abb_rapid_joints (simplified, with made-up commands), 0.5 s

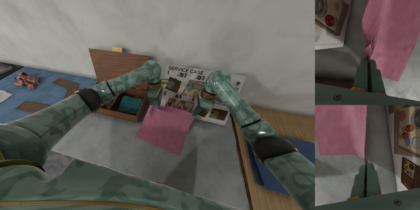R joints 55 13 -44 75 107 -136 4, 501 -97 124, -19 17 -97, 98 1 -19, 2. L joints 63 22 -60 77 111 -120 -2, 503 115 124, -17 -16 -97, -99 1 17, 3. Torso joints 360. Base. Head 14 52. Camera 132 19 610, 60 16 -78, 25 -97 0
T_ROB_R: MoveAbsJ [54.9,13.1,-44.2,75.0,107.0,-136.2,3.7], v10, fine, tool0;
T_ROB_R: g_MoveTo 1.8;
T_ROB_L: MoveAbsJ [63.1,21.8,-60.5,76.9,110.7,-119.6,-2.5], v10, fine, tool0;
T_ROB_L: g_MoveTo 3.3;
Set_torso [359.7];
Set_base [0.0,0.0,0.0];
Set_head [14.5,51.5];

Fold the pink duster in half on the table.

T_ROB_R: MoveAbsJ [42.6,20.3,-48.9,108.7,94.1,-132.2,21.8], v300, fine, tool0;
T_ROB_R: g_MoveTo 0.0;
T_ROB_L: MoveAbsJ [50.2,33.3,-56.5,103.4,94.0,-111.2,-3.2], v300, fine, tool0;
T_ROB_L: g_MoveTo 5.1;
Set_base [0.0,0.1,0.0];
Set_head [14.5,51.4];
